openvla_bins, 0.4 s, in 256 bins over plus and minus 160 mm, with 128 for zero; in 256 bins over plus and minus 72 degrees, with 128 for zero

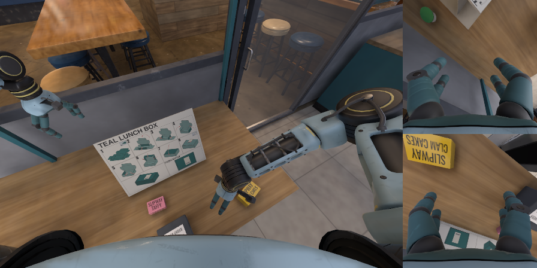R 92 237 579, 0 58 82, -54 69 -49, 112, tips 19 -66 131, 19 66 131, -19 67 131, -19 -66 131. L -496 -39 534, 0 58 81, -34 76 -55, 82, tips 19 49 131, 19 -49 132, -19 -49 131, -19 49 131. Base. Head 0 54. Camera 1522, 0 -58 -82

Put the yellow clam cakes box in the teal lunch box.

129 128 128 128 128 128 255 128 128 128 128 128 128 128 128 128 128 128 128 129 128 128 128 128 128 187 128 128 128 128 128 128 128 128 128 128 128 128 168 80 115 128 128
